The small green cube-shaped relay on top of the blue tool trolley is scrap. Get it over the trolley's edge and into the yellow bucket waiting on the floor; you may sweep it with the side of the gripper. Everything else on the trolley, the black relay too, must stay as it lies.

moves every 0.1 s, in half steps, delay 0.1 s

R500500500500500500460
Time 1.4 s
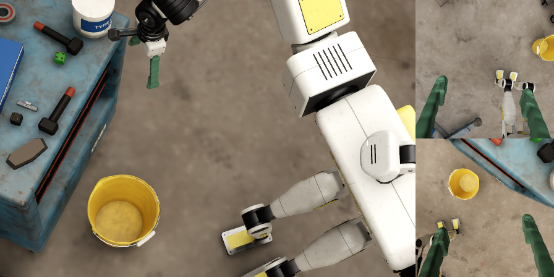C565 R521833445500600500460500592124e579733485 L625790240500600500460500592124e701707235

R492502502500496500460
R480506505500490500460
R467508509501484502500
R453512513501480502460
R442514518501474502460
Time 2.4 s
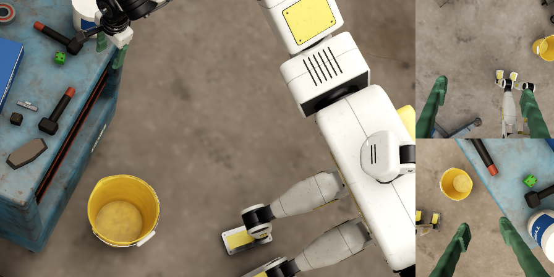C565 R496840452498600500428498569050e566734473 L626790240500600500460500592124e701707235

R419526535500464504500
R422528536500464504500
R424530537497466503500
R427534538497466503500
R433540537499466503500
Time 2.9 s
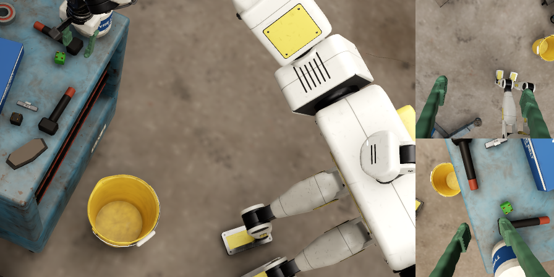C565 R474847461497600497409498541050e553743460 L626790240500600500460500592124e701707235

R442544531497468503500
R454544525497472503500
R469542519498474501500
R481536511498478501500
R490528507500484500500
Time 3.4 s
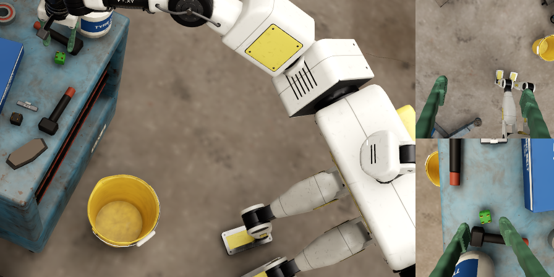C565 R461859468499600495401499514050e542763452 L625790240500600500460500592124e701707235

R495518504500492500500
hold
R500502500
hold
hold
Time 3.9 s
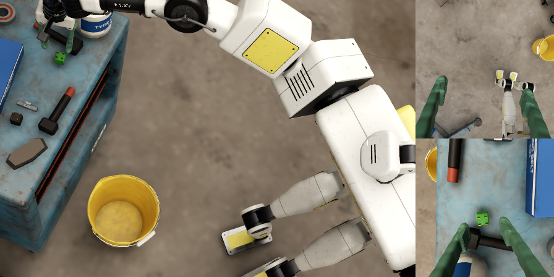C565 R460862469499600494400499508050e540768451 L626790240500600500460500592124e701707235

R502510499
R504526498503502501500
R505544498506504499500
R504554498508506498500
R502558499506504499500
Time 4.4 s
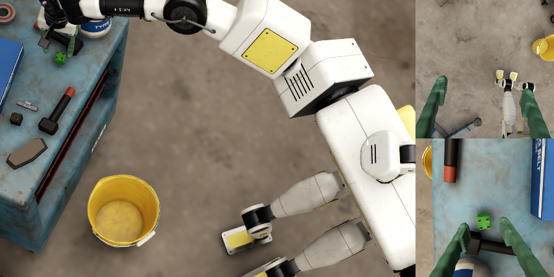C565 R461869468499600498401499510050e540769451 L626790240500600500460500592124e701707235

R502554499504502498500
R500544500
R500532500
R500518500
hold
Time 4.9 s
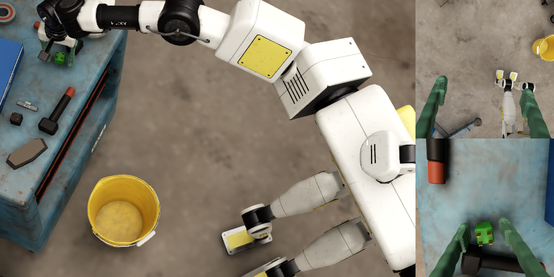C565 R462881468500600500401500512050e538779449 L625790240500600500460500592124e701707235

hold
R500500500500500500460
R500500500500500500460
R500500500500500500460
hold
R500500500500500500460
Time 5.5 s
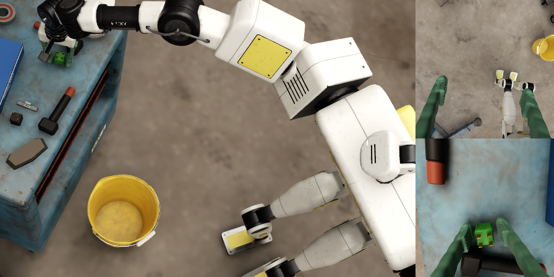C565 R462881468500600500401500512035e538779449 L625790240500600500460500592124e701707235

hold
hold
hold
hold
R500488500
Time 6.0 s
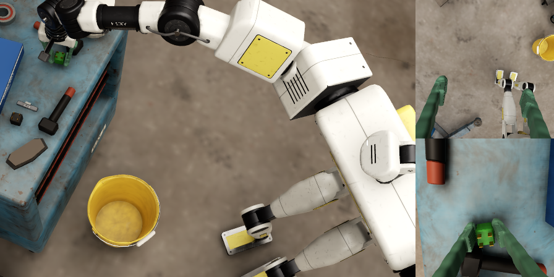C565 R462881468500600500401500512026e538779449 L626790240500600500460500592124e701707235

R500466500
R500440500
R502422499
R516420493494502501500
R536426483484506499500
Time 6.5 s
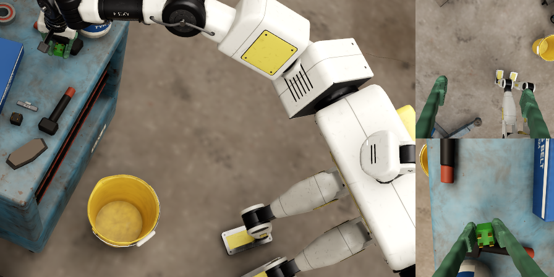C565 R462867468499600499401499512026e540770449 L625790240500600500460500592124e701707235

R556442479478508499500
R570460475478508499500
R581476470476508500500
R589488464473508499500
R592502460473508499500
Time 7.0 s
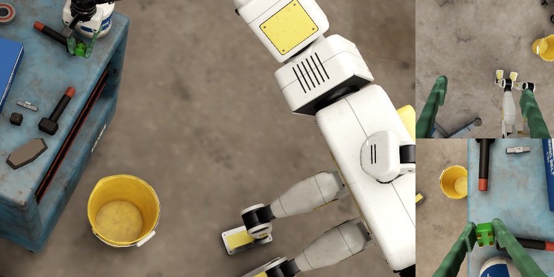C565 R480855461497598479402501520026e554750469 L626790240500600500460500592124e701707235

R591518463476510500500
R585532465476510500500
R577546467478510499500
R567556469480510500500
R555566471483508501500
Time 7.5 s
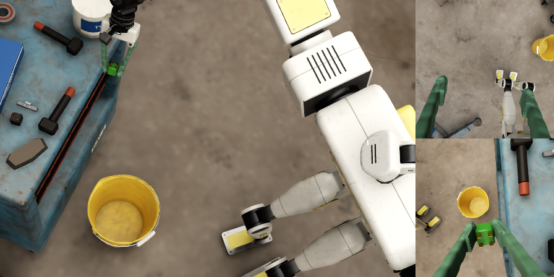C565 R503863452493591459404506528026e575758497 L626790240500600500460500592124e701707235

R546570470487508500500
R540578473488508499500e525570526
R533590472489508501500e517564518
R529598471492510502500e516576515
R522602470494510501500
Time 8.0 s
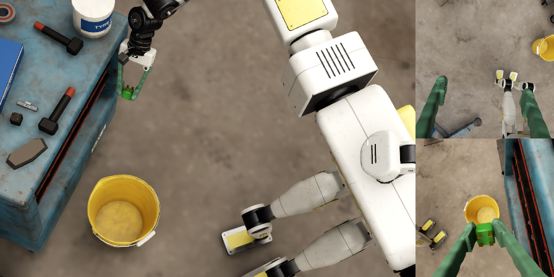C565 R515885444490586449407510535026e584779508 L626790240500600500460500592124e701707235

R515602471496510502500
R514604472500510500500
R510602469501510502500
R509602467503508501500
R506602469503508501500
